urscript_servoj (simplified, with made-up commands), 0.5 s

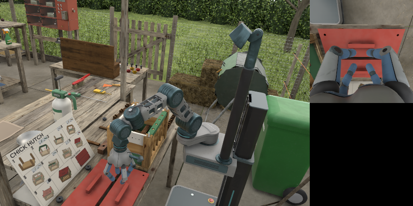R joints -50 -11 33 81 0 65 15, 391 516 146, 0 0 -100, 71 71 0, 47, tips 0 -33 157, 33 0 157, 0 33 158, -33 0 158. Torso joints 583. Base. Camera 25 1245 950, 26 -85 -45, -94 -33 8
servoj([-0.8642, -0.1859, 0.5803, 1.4213, -0.0011, 1.1415, 0.2631])
rq_move(180)
set_thumb([0.000, -0.033, 0.157])
set_index([0.033, 0.000, 0.157])
set_middle([0.000, 0.033, 0.158])
set_ring([-0.033, 0.000, 0.158])
set_torso([0.583])
set_base([0.000, 0.000, 0.0000])

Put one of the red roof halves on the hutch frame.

servoj([-0.8640, -0.2106, 0.6925, 1.5438, -0.0012, 0.9067, 0.2874])
set_base([0.000, 0.000, -0.0003])
